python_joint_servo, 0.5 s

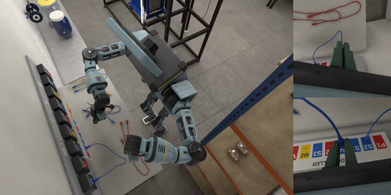R joints 122 8 -101 94 71 -75 84, 539 45 1021, 49 6 -87, -13 99 0, 12. L joints 129 71 -84 109 103 -106 16, 428 382 1139, 6 -4 -100, 43 91 -1, 3. Torso joints 454. Base. Camera 452 580 2128, -24 -41 -88, -86 51 -1
right.servo_j([2.135, 0.133, -1.768, 1.635, 1.241, -1.301, 1.458])
right.gripper.move(0.012)
left.servo_j([2.248, 1.231, -1.464, 1.899, 1.794, -1.842, 0.272])
left.gripper.move(0.003)
torso.move(0.454)
base.move(0.000, 0.000, 0.000)

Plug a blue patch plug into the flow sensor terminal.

right.servo_j([1.956, 0.011, -1.856, 1.271, 1.172, -1.182, 1.400])
right.gripper.move(0.000)
left.servo_j([2.248, 1.232, -1.464, 1.900, 1.795, -1.842, 0.272])
left.gripper.move(0.006)
